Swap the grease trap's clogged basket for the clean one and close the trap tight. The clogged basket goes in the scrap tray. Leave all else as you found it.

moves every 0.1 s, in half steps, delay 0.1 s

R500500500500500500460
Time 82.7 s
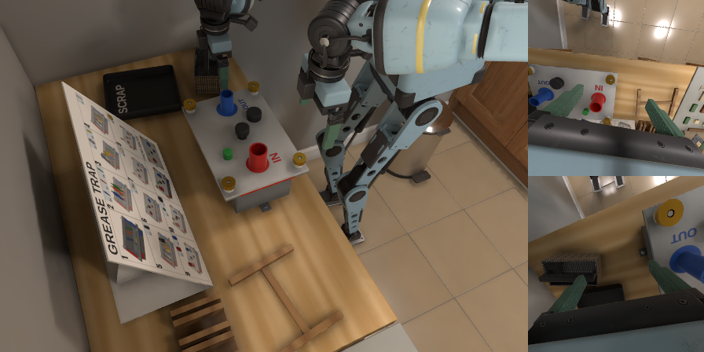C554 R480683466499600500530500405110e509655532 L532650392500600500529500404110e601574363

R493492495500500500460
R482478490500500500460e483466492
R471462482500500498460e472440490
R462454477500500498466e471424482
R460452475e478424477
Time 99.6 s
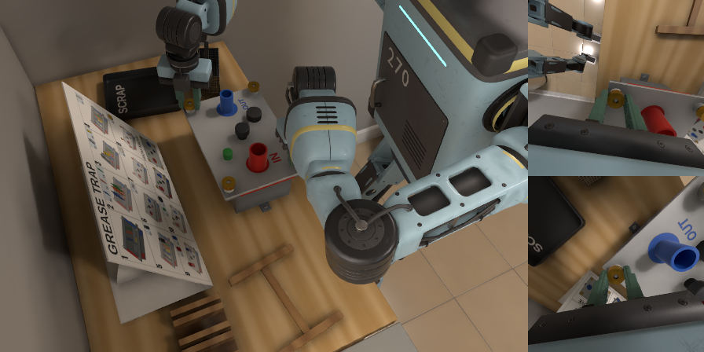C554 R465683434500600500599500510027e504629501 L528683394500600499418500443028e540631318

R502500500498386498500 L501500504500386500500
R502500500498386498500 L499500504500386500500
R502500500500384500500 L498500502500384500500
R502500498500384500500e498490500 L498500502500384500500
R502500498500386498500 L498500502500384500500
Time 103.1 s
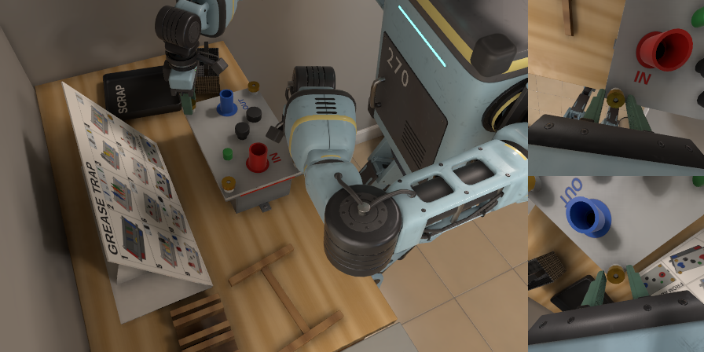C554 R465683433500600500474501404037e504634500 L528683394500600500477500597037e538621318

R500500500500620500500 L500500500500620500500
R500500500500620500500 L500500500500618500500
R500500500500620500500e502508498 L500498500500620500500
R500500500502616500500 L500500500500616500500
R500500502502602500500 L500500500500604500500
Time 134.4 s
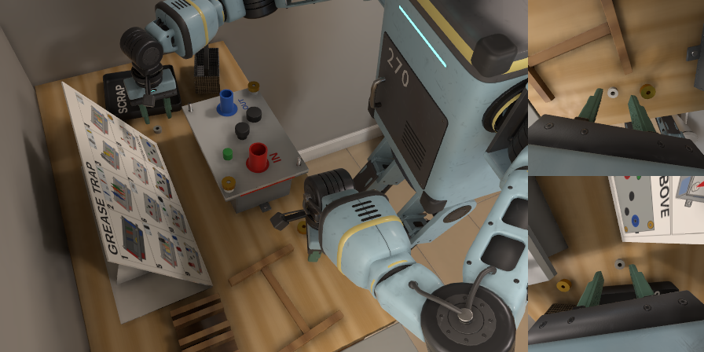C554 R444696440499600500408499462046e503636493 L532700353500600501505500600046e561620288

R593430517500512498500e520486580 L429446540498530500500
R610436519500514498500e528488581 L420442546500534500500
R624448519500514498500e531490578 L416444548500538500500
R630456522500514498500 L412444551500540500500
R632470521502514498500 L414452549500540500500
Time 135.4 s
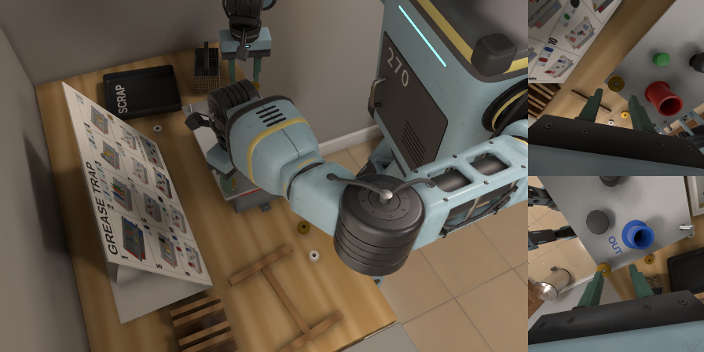C554 R501677450499600500401499484046e518634525 L492677376500600500563500577046e538612317

R510538501 L494538501500504500500
R502522500 L500522500
hold
hold
hold
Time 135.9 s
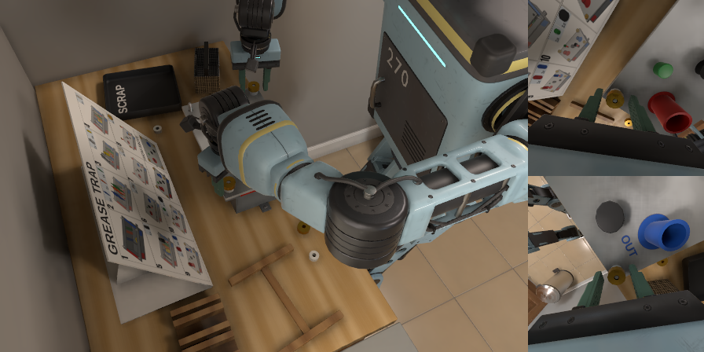C554 R503683451500600500401500485046e520636526 L490683377500600500566500575046e537615318

hold
R498500500500500500474 L500500498500500500474
R498500502500498500500 L499500496500496500500
R498500502500486500500 L500498498500484500500
R500500502500468500500e498490500 L500498500500468500500e500492500
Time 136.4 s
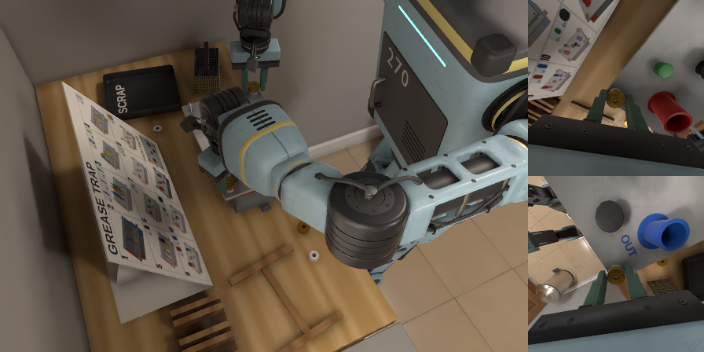C554 R503683451500600500401500483028e520636526 L490683377500600500564500577027e538615318

R500500502500434500500 L500498500500434500500
R500500500500402500500 L500498500500402500492
R500500500500386500490 L500498500500388502500e502496500
R500500500500386500500 L500498500500386502500
R498500500500386500500 L500498500500386500500e500492500
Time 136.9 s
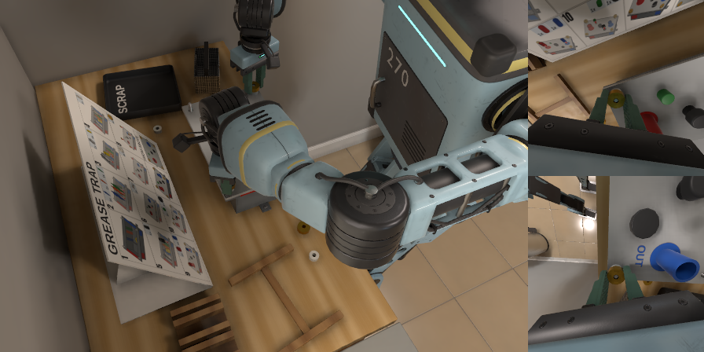C554 R503683451500600500441500419027e519634526 L490683377500600500493500600027e538614318

R498500500500386500500 L500498500500386500500
R498500500500386500500e496488501 L500498500500386500500
R498500500500384500500 L500498500500384500500
R498500498500386500500 L500498500500386500500e500494502
R498500498500386500500 L500498500500386500500
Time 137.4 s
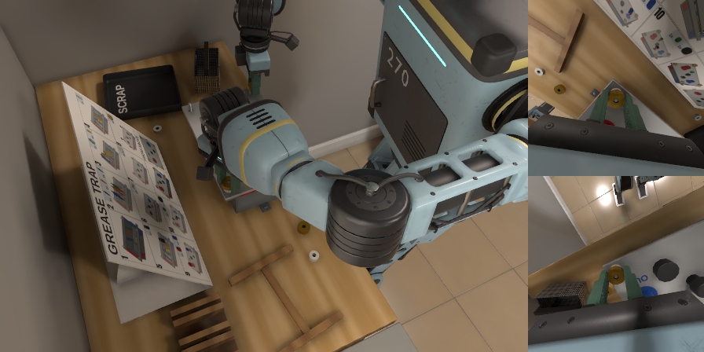C554 R503683451500600500542500409027e519632527 L490683377500600500409500542027e538613318

R498500498500386500500 L500498500500386500500
R500500498500384500500 L500498500498384500500e498494500
R500500498500384500500 L502498500498384500500
R500500498500386500500e496488499 L502498500500386500500e500492502
R500500498500386500500 L502498500500386500500
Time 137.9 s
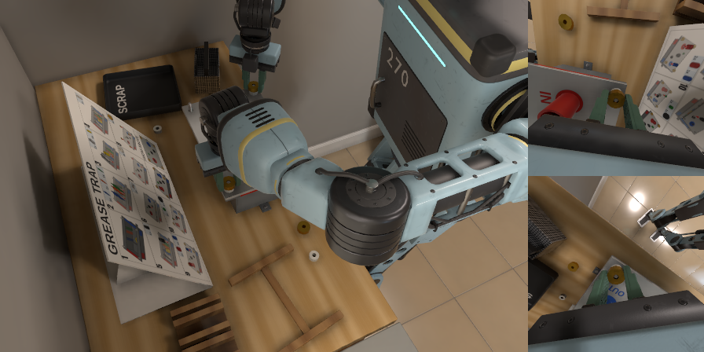C554 R503683451500600500600500492027e518630527 L490683377500600500419500441027e537612318

R500500498500384500500 L502498500500386500500
R500500498500384500500 L502498500498386500500e498492502
R500500498500386498500 L502498500498386500500
R500500498500386498500 L502500500500384500500e500492502
R502500498500386500500 L502500500500386500500
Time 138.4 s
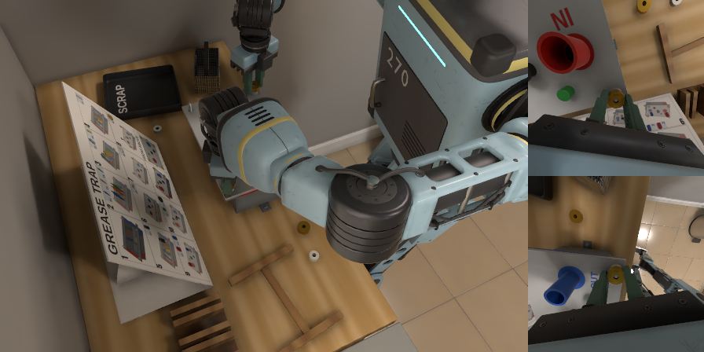C554 R503683451500600500555500583027e518628527 L490682377500600500512500401027e537611319

R502500498500384500500 L502500500500384500500
R502500498500384500500e496490499 L502500500500384500500e498492500
R502500498500384500500 L502500500500386500500
R502500498500386500500 L502500500500386500500
R502500500500390500500 L502500500500388500500e500492502
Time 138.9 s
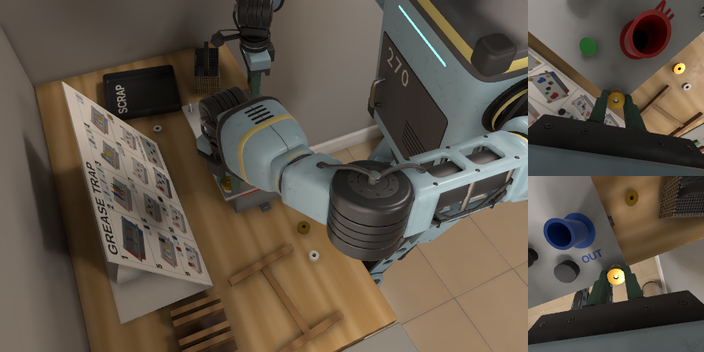C554 R503683451500600500454500589027e518626527 L490682377500600501592500462027e537610319

R502500500500402500500 L502500500500402500500
R500500500500438500500 L502500500500440500500
R500500500500476500500 L502500500500476500500
hold
hold
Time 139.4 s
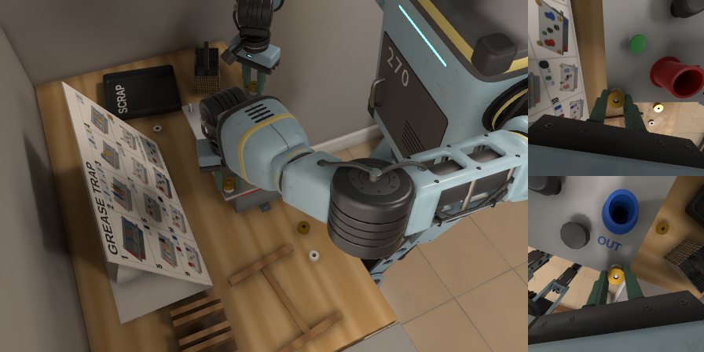C554 R503683451500600500413500549027e518626527 L490682377500600501598500520027e537609319

R500500500500522500510 L502500500500524500510
R500500500500550500500 L502500500500550500500
R500500500500582500500 L500500500500582500500
R500500500500606500500e498500500 L500500500500606500500e498502502
R500500500500616500500 L498500500500618500500
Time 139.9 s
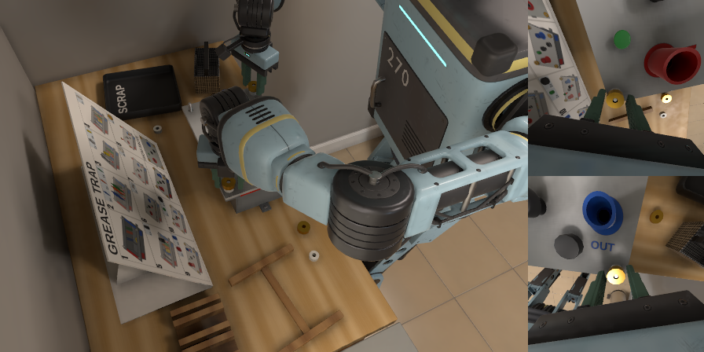C554 R503683451500600500443500582037e518626527 L490682377500600501597500475037e537610319

R500498500500618500500 L498498500500620500500
R502500500500620500500 L500500498500620500500e500504500
R500500500500620500500 L500500498500620500500
R500500500500622500500 L500500500500620500500
R500500500500620500500e500504498 L500500500500620500500e500502502
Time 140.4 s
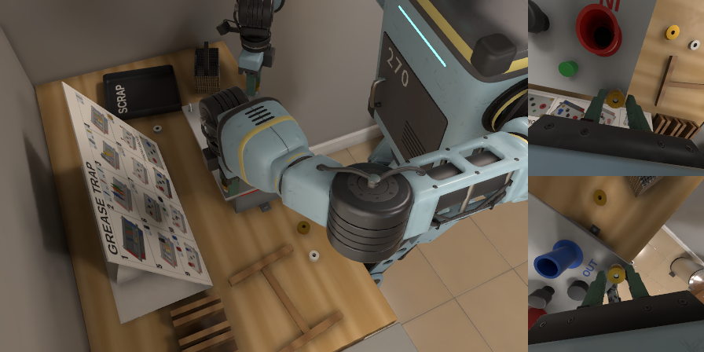C554 R503683451500600500537501593037e518628527 L490682377500600500531500405037e537611319

R500500500500620500500 L500500500500620500500
R500500500500620500500 L500498500500620500500
R500502500500620498500 L500502500500620498500e498504500
R500500500500620500500 L500500500500620500500
R500500500502620500500e500502498 L500500500500620500500
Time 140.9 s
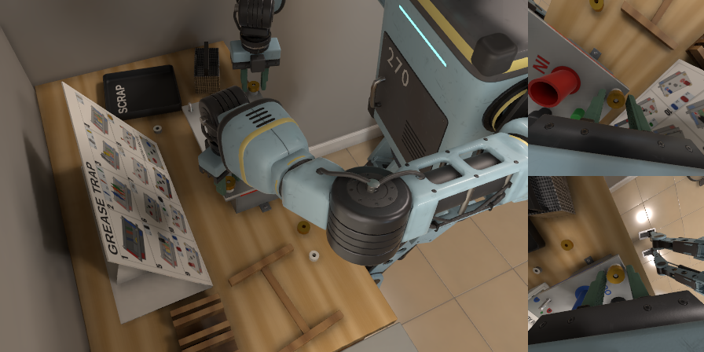C554 R503683451500600500600500496037e519630527 L490682376500600500421500438037e537612318

R500498500500620500500 L500500500500620500500
R500500500500620500500 L500500500500620500500e500500500
R500504502500620500500 L500504500500620500500
R500500500500620500500 L498498500500620500500
R500498500500620500500e500504498 L500498500500620500500e502498500
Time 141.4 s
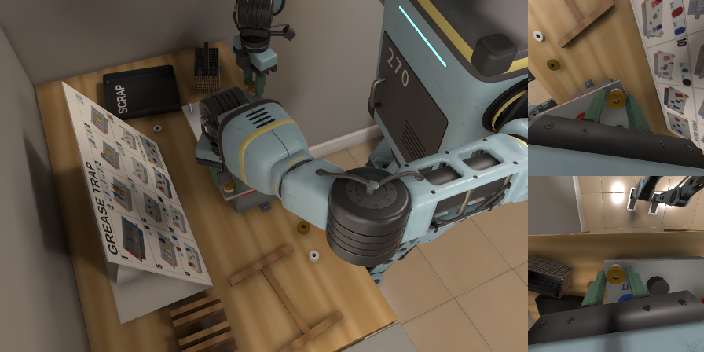C554 R503683451500600500541500409037e519632527 L490683376500600500410500543037e537613318

R500500500500620500500 L500500502500620500500
R500500500500620500500 L500500502500622500500
R500500500500620500500 L500500500500620500500e502502498
R500500500500620500500 L500500498502618500500
R500500498500616500500 L500500500502616500500
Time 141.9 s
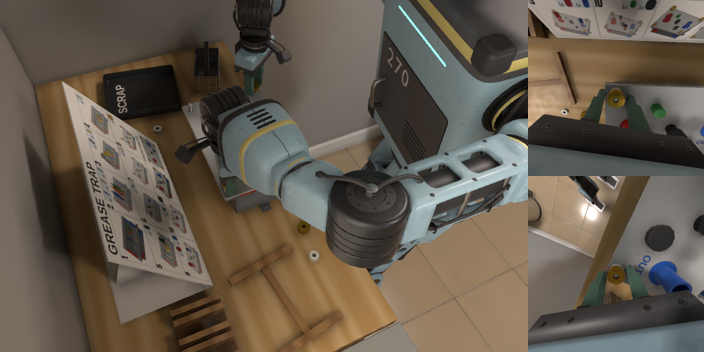C554 R503683451500600500436500423037e519634526 L490682377499600500499500600037e538614318

R502502500500604500500e500504498 L500502500500604500500e500500500
R500500500500564500500 L500500500500564500500
R500500500500522500500 L500498500500524500500
R500500500
L500500500
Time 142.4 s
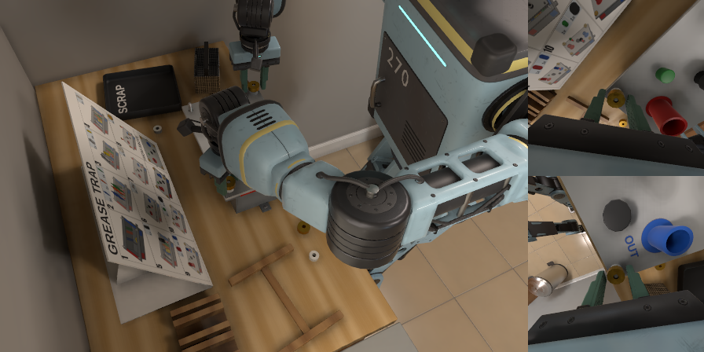C554 R503683451500600500404500473037e519635526 L490682377500600500557500582037e538614318

R500500500500496500486 L500500500500494500486
R500500500500478500500 L500500500500476500500
R500500500500454500500 L500500500500454500500
R500500500500422500500 L500500500500424500500
R500500500500398500500 L500500500500398500500e498494502
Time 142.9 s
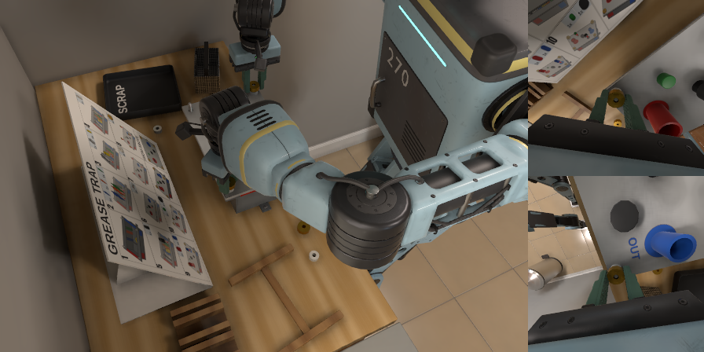C554 R503683451500600500413500451027e519635526 L490682377500600500535500594027e538614318

R500500500500388500495 L500500500500386500495
R498500500500382500500 L500500500500382500500
R498500500500380500500e496486501 L500500500500380500500e498496502
R498500500500380500500 L500500500500380500500
R498500500500380500500 L500500500500380500500
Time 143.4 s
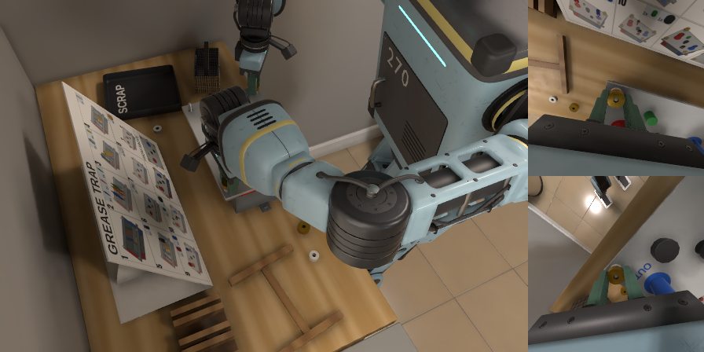C554 R503683451500600500501500400027e519632527 L490682377500600500435499576027e538613318

R498500498500378500500 L500500498500380500500e500496502
R498500498500380500500 L500500498500380500500
R500500498500380498500 L500500498500380500500e498494502
R500500498500380498500 L500500498500380500500
R500500498500380500500e496488501 L502500498500380500500e498494502
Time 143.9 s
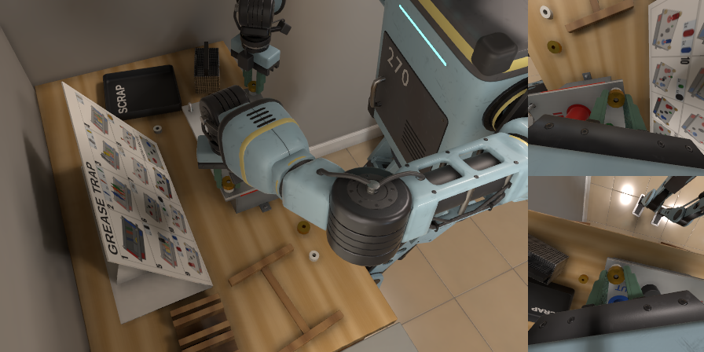C554 R503683451500600500590500457027e519631527 L490682377500600500403500475027e537612318

R500498498500380500500 L502500498500378500500
R500498498500380498500 L502500500500380500500
R500500498500380498500 L502500500500380500500e499494504
R500500498500382498500 L502500500500380500500
R500500498500380498500 L502500500500380500500
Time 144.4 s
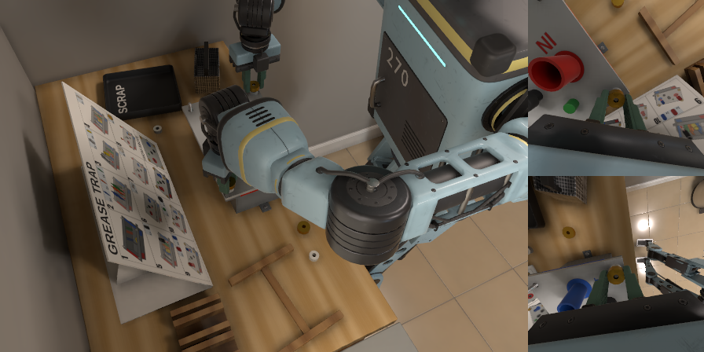C554 R503683451500600500579500562027e518628527 L490682377500600500480500402027e537611319

R500500498500380498500 L502500500500380500500e498494502
R502500498500380500500 L502500500500380500500
R502500498500380500500e496488501 L502500500500380500500e498492502
R502500498500380498500 L502500500500380500500
R502500498500380498500 L502500500500382500500e500492502
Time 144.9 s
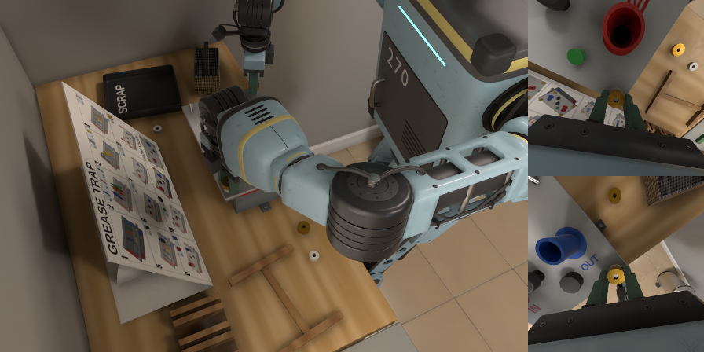C554 R503683451500600500480500598027e518626527 L490682377500600500579500439027e537610319

R502500498500384500500 L502500500500384500500
R502500500500394500500 L502500500500394500500
R500500500500432498500 L502500500500432500500
R500500500500472500500 L500500500500474500500
hold
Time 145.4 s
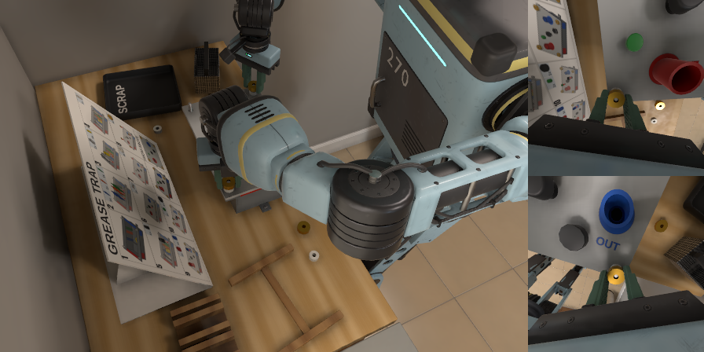C554 R503683451500600500413500550027e518626527 L490682377500600500598500518027e537609319

L500500500500500500500
R500500500500504500510 L500500500500502500510
R500500500500522500500 L502500500500520500500e498494502
R500500500500544500500 L500500500500544500500
R500500500500576500500 L500500500500576500500
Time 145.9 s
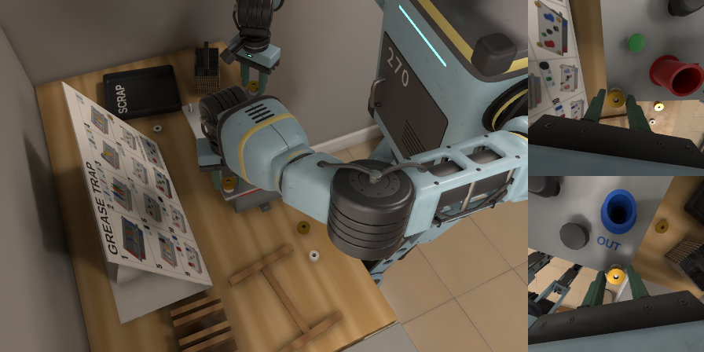C554 R503683451500600500418500558037e518626527 L490682377500600500600500509037e537609319

R500500500500604500500e500500500 L500500500500604500500e500504500
R500500500500616500500 L500500500500616500500
R500500500500618500500 L500500500500618500500
R500500500500620500500 L500502500500620498500e500506500
R500500500500622500500 L500500500500622498500
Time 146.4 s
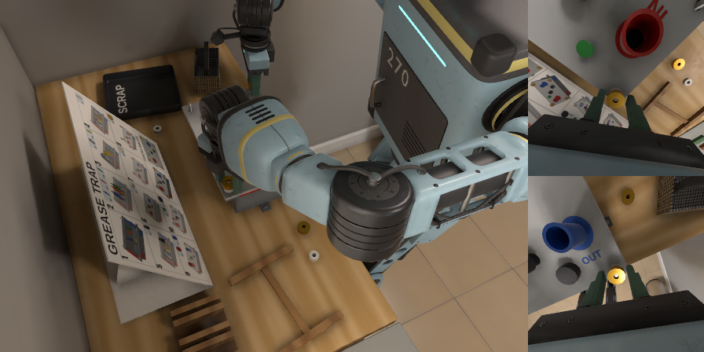C554 R503683451500600500502500600037e518627527 L490682377500600500563500422037e537611319

R500500500500622500500 L498498500500622500500
R500500500502620500500 L500500498500620500500e500502498
R500500500502620500500e498502498 L500500500500620500500
R500500500500620500500 L500500500500620500500
R500500500500620500500 L500500502500620500500
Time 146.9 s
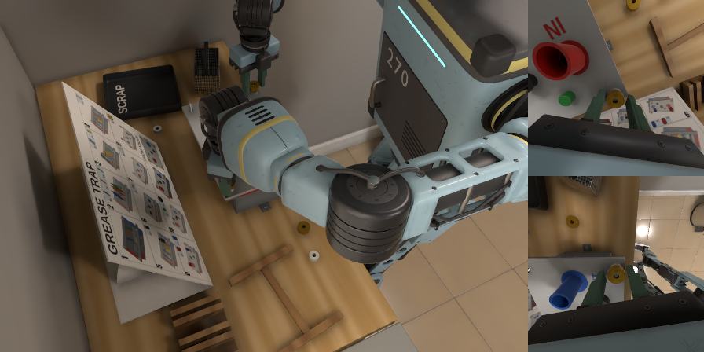C554 R503683451500600500591500541037e518629527 L490682377500600500457500410037e537612318

R502500500500620500500 L500502500500620500500e500502500
R500500500500620500500 L500502500500620498500
R500500500500620500500 L500500500500620500500
R500502500500620500500e500504498 L500500500500620500500e502502500
R500500500500620500500 L500500500500620500500
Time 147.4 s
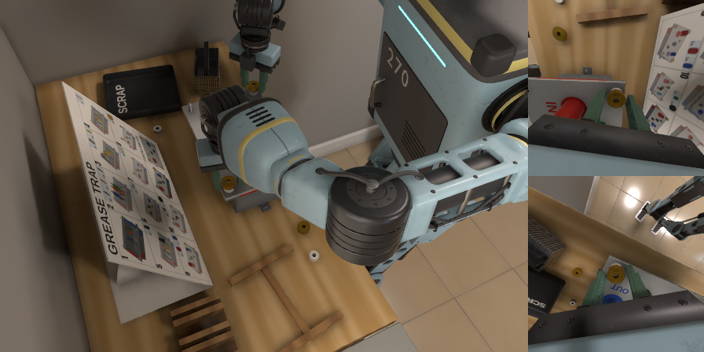C554 R503683451500600500577500437037e519631527 L490682377500600500400500498037e538613318

R500498500500620500500 L500498500500620500500
R500502500500620500500 L502502500500620498500e500502500
R500500500502620500500 L500500500500620500500
R500500500500620500500 L498500500500620500500
R500500500500620500500e500504500 L500500500500620500500e500502500
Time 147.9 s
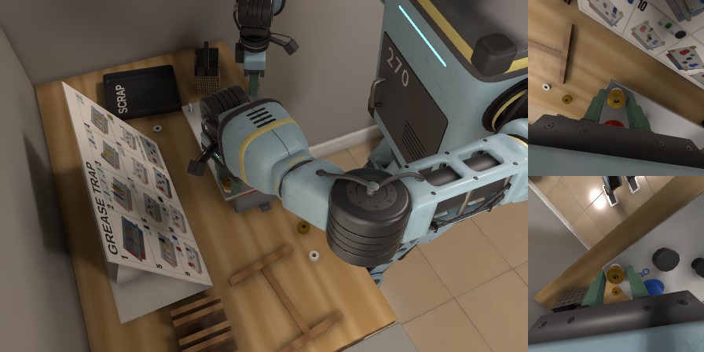C554 R503682451500600500477500403037e519633526 L490682377500600500454500589037e538614318

R500500500500620500500 L500500500500620500500
R500500500500616500500 L500500500500616500500
R500500500500606500500 L500500500500606500500e500500500
R500500500500568500500 L500500500500568500500
hold
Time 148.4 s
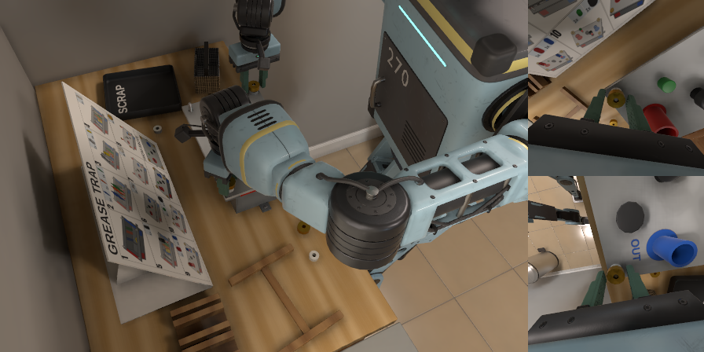C554 R503683451500600500405500469037e520635526 L490682377499600500552500586037e538614318

R500502500500504500500 L500502500500504498500
R500500500
hold
R500500500500498500486 L500500500500498500486
R500500500500480500500 L500500500500480500500
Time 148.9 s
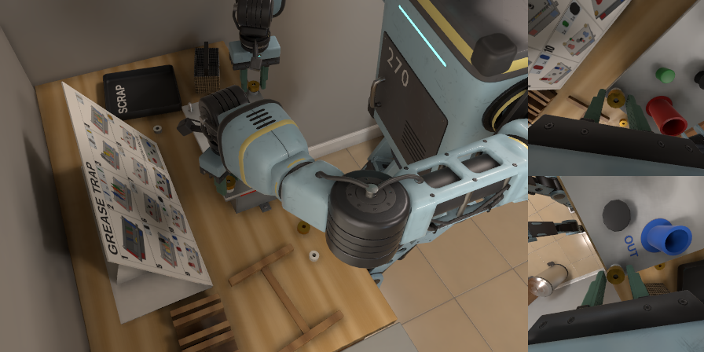C554 R503683451500600500404500473037e520635526 L490682377500600500556500583037e538614318

R500500500500456500500 L500500500500456500500
R500500500500426500500 L500500500500426502500e500496498
R500500500500400500500 L500500500500400502500
R500500500500386500495e496486501 L500500500500386500495e500496500
R500500500500382500500 L500500500500382500500
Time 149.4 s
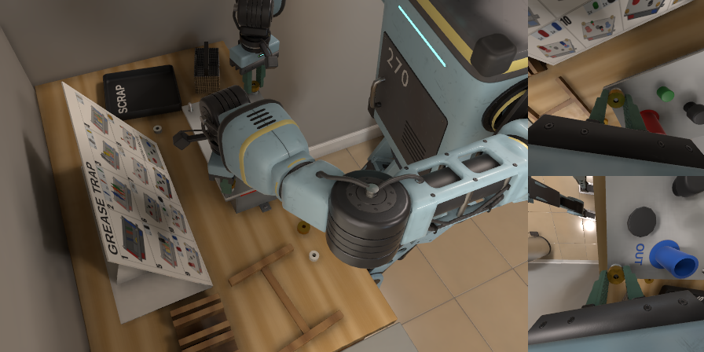C554 R503683451500600500437500422027e519633526 L490682377500600500497500600027e538614318

R500500500500380500500 L500500500500382500500e500494502
R500500500500380500500 L500500500500380500500
R500500498500380500500 L500500500500380500500
R500500498500380498500 L500500500500380500500e500496500
R500500498500378498500 L500500500500378500500
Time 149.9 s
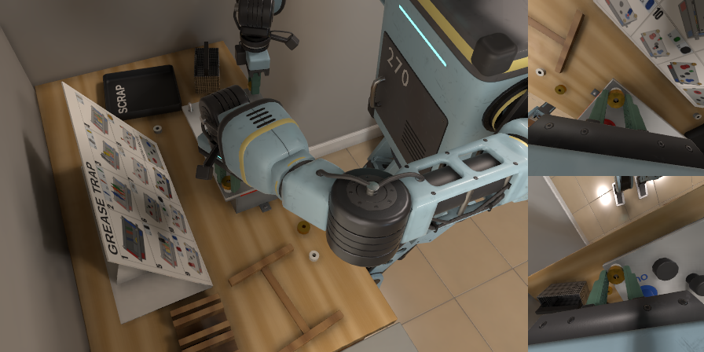C554 R503683451500600500542501409027e519631527 L490682377500600500410500543027e538613318

R500500498500380500500 L500500500498378500500
R500500498498380500500e498488502 L500500500498380500500e498494502
R500500498500380498500 L502500500500380500500
R500500498500380498500 L502500500500380500500e500494500
R500500498500380498500 L502500500500380500500
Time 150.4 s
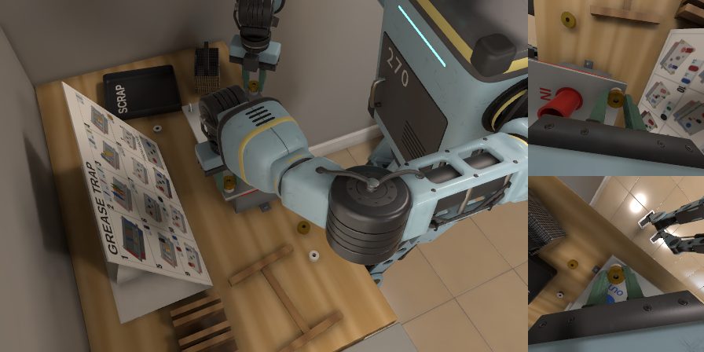C554 R503683451500600500600500497027e518629527 L490682377500600500422500437027e537612318

R500500498500380498500 L502500500500380500500e500494502
R500500498500380498500 L502500500498380500500
R500500498500380498500 L502500500500380500500
R500500498500380498500e498490500 L502500500500380500500e498492502
R500500498500380498500 L502500500500380500500
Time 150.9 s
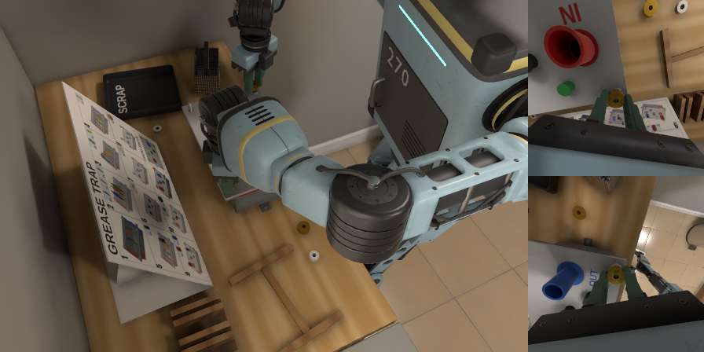C554 R503683451500600500547500588027e518627527 L490682377500600500522500402027e537611319

R500500498500380498500 L502500500500380500500
R500500498500380500500 L502500500500380500500e498494502
R500500498500380500500 L502500500500380500500
R500500498500382498500 L502500500500384500500
R500500498500392498500e498490500 L502500500500392500500e499492504
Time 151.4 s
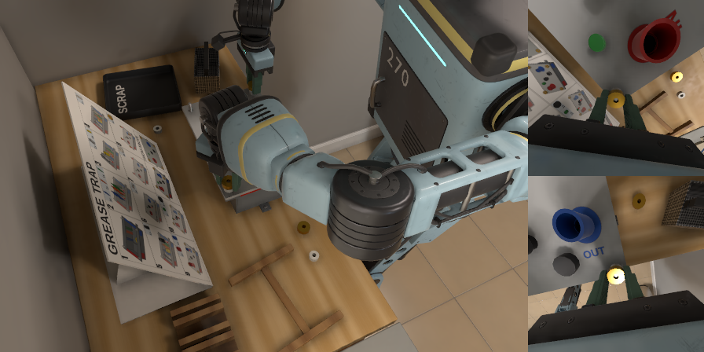C554 R503682451500600500441500581027e518626527 L490682377500600501597500476027e538609319

R500500498498428500500 L502500500500426498500
R500500498498470500500 L500500500500470498500
hold
hold
R500500498500522500510 L502500500500522500510
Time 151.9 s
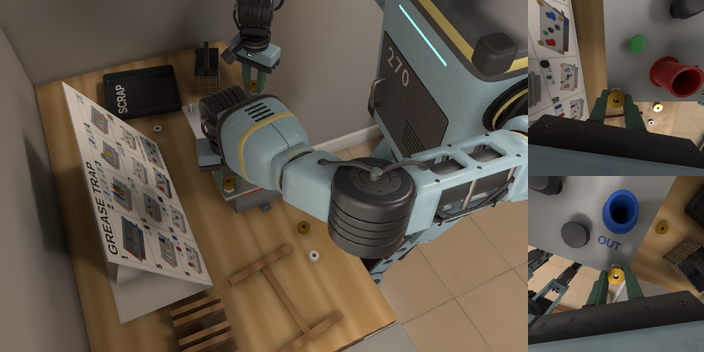C554 R503682451500600500413500549027e518625527 L490682377500600501598500519027e537608319

R500500498500550500500 L502500500500548500500
R500500498498582500500 L500500500500580498500
R500500500500606500500 L500500500500606498500e498502502
R500500502500618500500 L500500500500618500500
R500500502500620500500e500502502 L500500500500620500500
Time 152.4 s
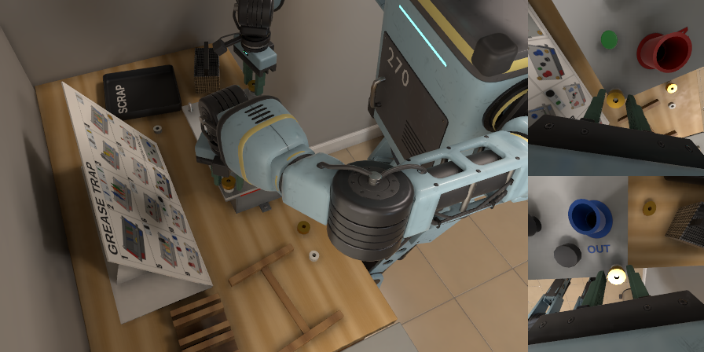C554 R503682451500600500461500592037e518627527 L490682377500600500589500455037e537610319

R500500500500620500500 L500500500500620500500
R500500500500620500500 L500500500500620500500e500502500
R500500500500620500500 L498500500500620500500
R500500500502622500500 L500500500500622500500
R500502500502620500500 L502502500500620498500e500504500
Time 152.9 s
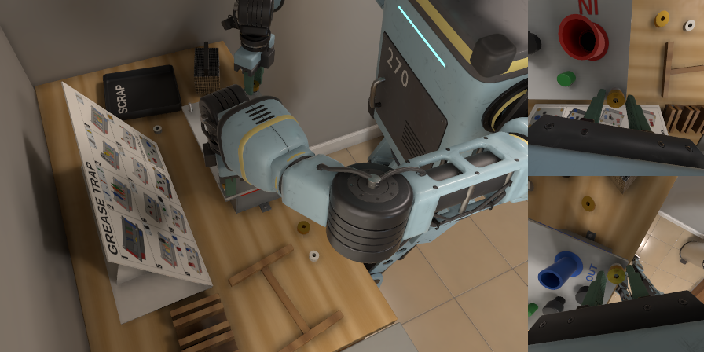C554 R503682451500600500566500575037e518628527 L490682377500600500499500400037e537612318

R500500500500620500500 L500500498500620500500
R500500500500620500500 L498500500500620500500
R500500500500620500500e500502500 L500500500500620500500e500502500
R500500500500618500500 L500500500500620500500
R500500500500620500500 L500500500500620500500
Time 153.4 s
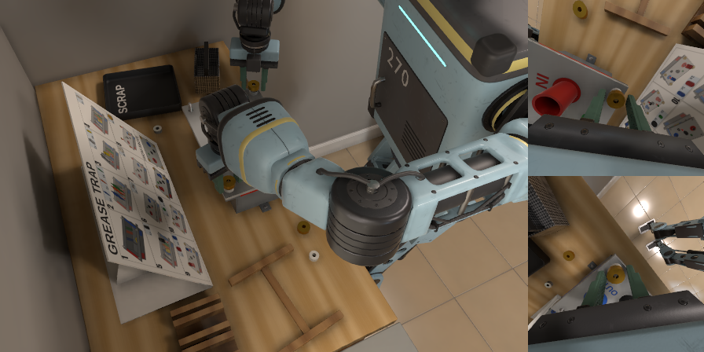C554 R503682451500600500597500474037e518630527 L490682377500600500410500457037e538612318

R500500500502620500500 L500502500500618498500e500502502
R500500500502620500500 L500498500500620500500
R500500500500620500500 L500498502500620500500
R502502500500620500500 L500502500500620500500e500502500
R500500500500620502500 L498500500500620500500
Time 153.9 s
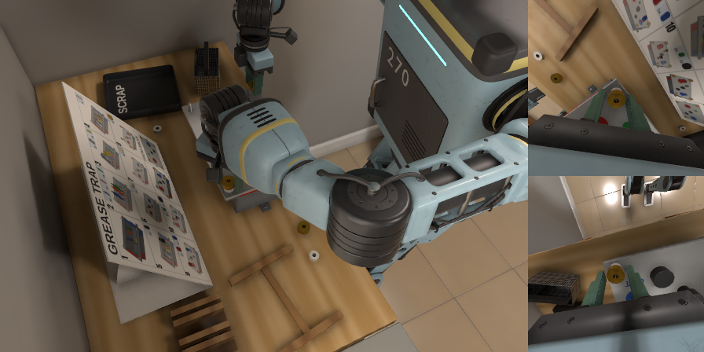C554 R503683451500600500520500402037e519632526 L490682377500600500421500562037e538613318

R500498500500620502500e500502500 L500500500500620500500
R500500500500620500500 L502502500500620500500
R500500500500618500500 L500500500500620500500e500500498
R500500500500614500500 L500498500500616500500
R500500500500604500500 L500500500500604500500
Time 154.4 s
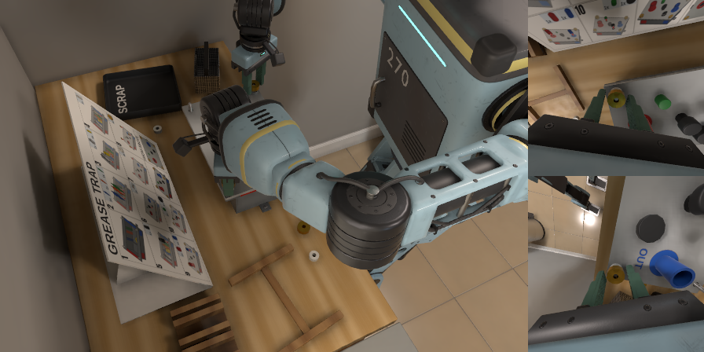C554 R503682451500600500421500438037e519634526 L490682377499600500521500598037e538614318

R500500500500566500500 L500502500500564500500
hold
hold
hold
R500500500500478500486 L500500500500478500486e500492502
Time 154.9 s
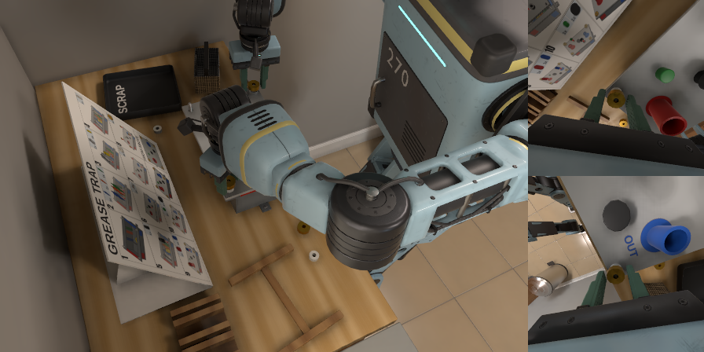C554 R503682451500600500404500473037e519635526 L490682377499600500556500583037e538614318

R500500500500452500500 L500500500500452500500
R500500500500422500500 L500498500500422500500
R500500500500398500500e496488503 L500498500500398500500e500498500
R500500500500386500500 L500498500500386500500
R500500500500382500494 L500498500500382500495e500494500
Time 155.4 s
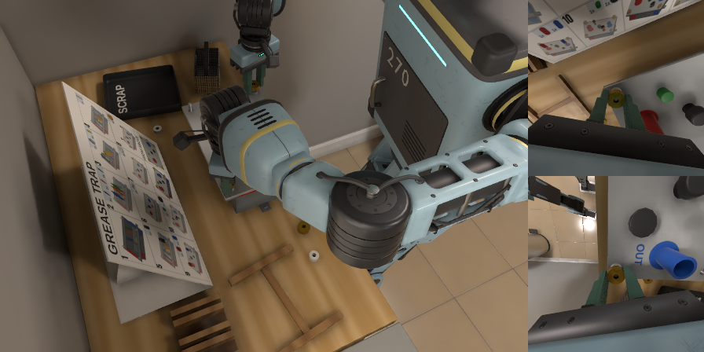C554 R503682451500600500439500421028e519633526 L490682377500600500495500600027e538614318

R500500500500380498500 L500498500500380500500
R500500500500380498500 L500498500500380500500
R500500500500380500500 L500498498500380500500e500494500
R500500498498378500500 L500498498500380500500
R500500498500378500500e498488500 L500498498500378500500
